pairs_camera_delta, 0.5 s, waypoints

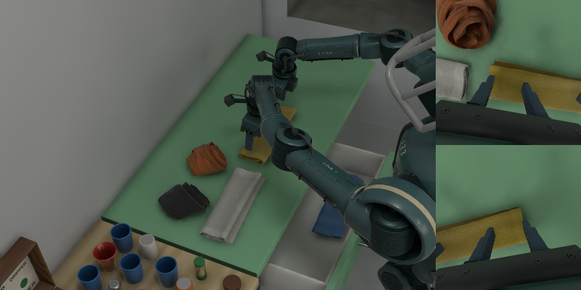R 181 -130 2070, -7 66 75, 50 -63 60, 53. L 103 -16 1962, -7 67 74, 46 -64 62, 52. Base. Camera 2174, -8 -72 -68

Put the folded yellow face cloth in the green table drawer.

R: position x=-1 y=+21 z=+16 | L: position x=+0 y=+20 z=+16 | base forward=+0 left=+0 turn_left=+0.0
